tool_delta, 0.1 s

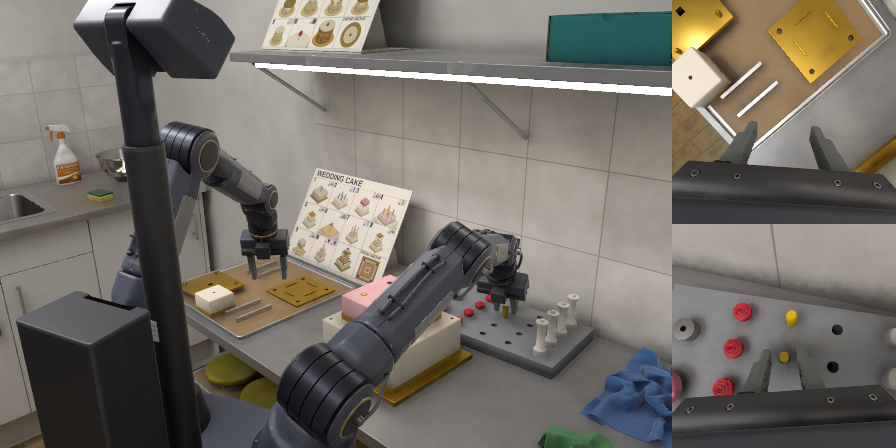R 390 689 1323, 24 86 44, 88 0 -48, 30. L -186 607 1380, 1 97 26, 100 0 -6, 64. Base. Camera 749, -1 33 94, 100 3 0

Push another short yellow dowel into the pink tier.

R501500499500500500470 L500500500 B500500500
